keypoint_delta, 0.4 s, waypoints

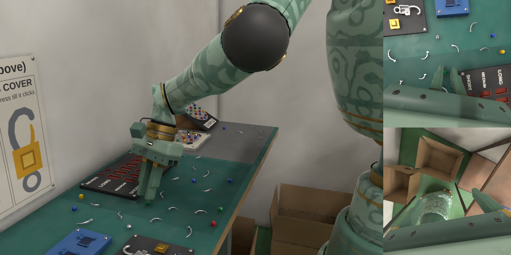R 646 239 1240, 0 100 0, 97 0 22, 110. L -102 358 639, -26 93 -27, -73 0 68, 17. Base. Camera 392, 0 31 95, 100 1 0

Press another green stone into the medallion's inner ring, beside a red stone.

R500500500 L499516501 B500500500
